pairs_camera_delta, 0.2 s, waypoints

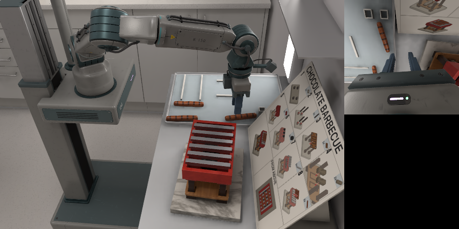R 201 -27 1035, 5 77 64, 1 64 -77, 35. Base. Camera 1637, -5 -77 -63

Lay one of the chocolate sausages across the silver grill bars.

position x=+21 y=-2 z=+48 rotation rx=-0.2 ry=-2.3 rz=-1.9 | base forward=+0 left=+0 turn_left=+0.0
